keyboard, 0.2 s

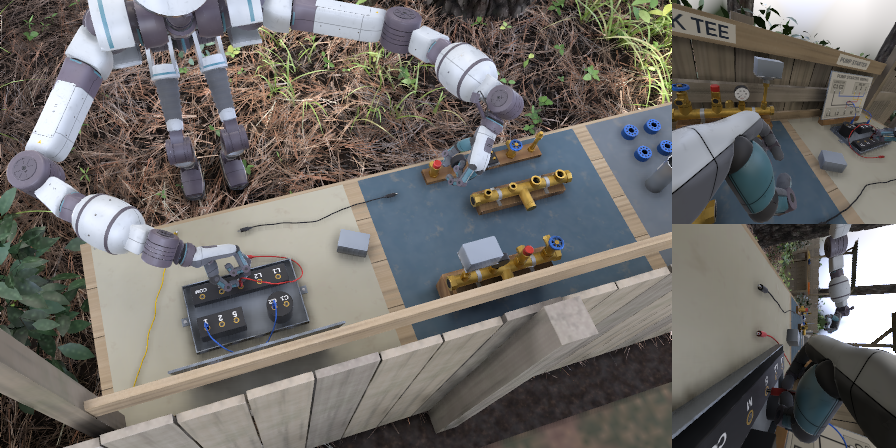R -161 1639 627, 57 60 -57, 74 -6 67, 0, tips 24 44 133, 28 69 136, 9 56 79. L 409 1501 927, -66 74 -10, -15 0 99, 12, tips 24 -35 133, 26 -81 135, 9 -54 93. Base. Camera 1701, 6 89 45, 100 -6 0

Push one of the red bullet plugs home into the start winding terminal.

R> f3
